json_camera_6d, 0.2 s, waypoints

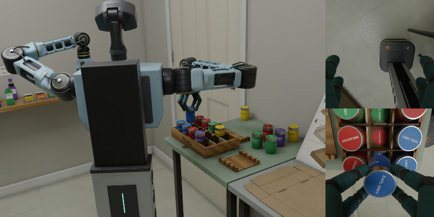R 137 0 1592, 6 95 31, -88 20 -43, 28, tips 19 -21 130, 19 22 130, -19 23 130, -19 -22 130. L -364 -114 1558, 7 95 31, 100 -5 -6, 112, tips 19 66 131, 19 -66 131, -19 -66 131, -19 66 131. Base. Camera 649, -7 -95 -31
{"right": {"position": [0.137, 0.000, 1.592], "rotation": [0.466, 0.243, -0.850, -0.882, 0.195, -0.428], "gripper": 0.028, "thumb": [0.019, -0.021, 0.130], "index": [0.019, 0.022, 0.130], "middle": [-0.019, 0.023, 0.130], "ring": [-0.019, -0.022, 0.130]}, "left": {"position": [-0.364, -0.114, 1.558], "rotation": [0.042, -0.314, 0.948, 0.997, -0.050, -0.060], "gripper": 0.112, "thumb": [0.019, 0.066, 0.131], "index": [0.019, -0.066, 0.131], "middle": [-0.019, -0.066, 0.131], "ring": [-0.019, 0.066, 0.131]}, "base": [0.000, 0.000, 0.000]}

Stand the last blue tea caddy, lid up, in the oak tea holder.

{"right": {"position": [0.138, 0.011, 1.596], "rotation": [0.466, 0.244, -0.850, -0.883, 0.194, -0.428], "gripper": 0.013, "thumb": [0.018, -0.017, 0.129], "index": [0.020, 0.013, 0.128], "middle": [-0.018, 0.014, 0.128], "ring": [-0.018, -0.013, 0.128]}, "left": {"position": [-0.364, -0.114, 1.558], "rotation": [0.042, -0.313, 0.949, 0.997, -0.049, -0.060], "gripper": 0.112, "thumb": [0.019, 0.066, 0.131], "index": [0.019, -0.066, 0.131], "middle": [-0.019, -0.066, 0.131], "ring": [-0.019, 0.066, 0.131]}, "base": [0.000, 0.000, 0.000]}
